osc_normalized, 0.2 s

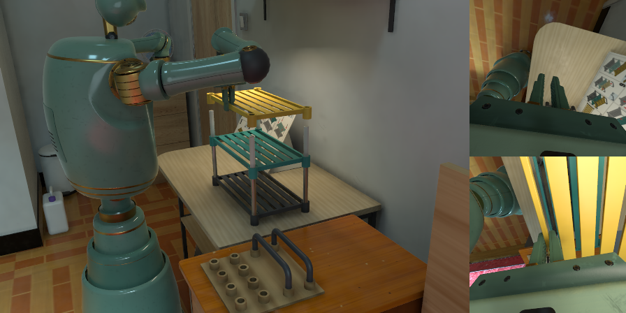R 385 -129 351, -1 -2 -100, 100 -7 -1, 8. L 342 398 311, 1 0 -100, 100 -8 1, 14. Base. Camera -236 -1414 714, 41 84 -35, 89 -46 -5

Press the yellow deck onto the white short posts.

[-0.001, 0.005, -0.013, 0.000, 0.000, 0.000, 1.00, 0.000, 0.000, 0.000, 0.000, 0.000, 0.000, 0.75, 0.000, 0.000, 0.000]
